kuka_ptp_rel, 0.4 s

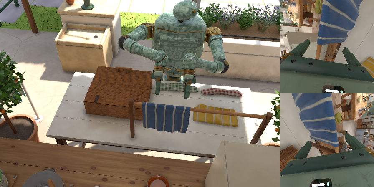R joints 113 25 -94 87 -144 85 134, 657 -105 369, 76 2 -65, 65 -1 76, 110. L joints 88 13 -58 83 70 -111 -1, 659 63 366, 77 0 -64, -64 0 -77, 110. Torso joints 361. Base. Camera 1698 -60 1474, -68 -10 -73, -14 99 0

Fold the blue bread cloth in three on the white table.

R: PTP_REL {A1 -0.04, A2 0.03, A3 0.01, A4 -0.04, A5 0.02, A6 -0.05, A7 -0.03}
R: GRIP(110.0)
L: PTP_REL {A1 0.01, A2 -0.07, A3 -0.02, A4 -0.12, A5 -0.05, A6 0.05, A7 -0.05}
SET_base({forward 0.5, left -21.7, turn_left -0.01})
